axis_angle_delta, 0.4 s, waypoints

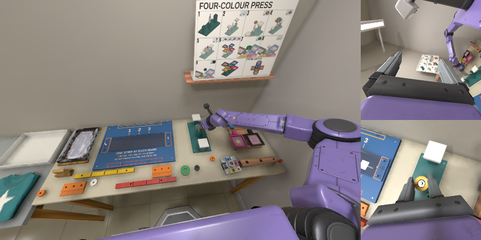R 580 -204 945, 50 27 -82, 47 -88 0, 35. L 215 252 1434, 14 -97 20, 0 -20 -98, 94. Base. Head -8 49. Camera 127 -11 1539, 65 -10 -75, -15 -99 0

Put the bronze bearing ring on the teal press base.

right position: 0.0 0.0 -4.1; rotation: 0.02 -0.40 -0.92 0.1; gripper: 0.0
left position: 0.0 0.0 0.0
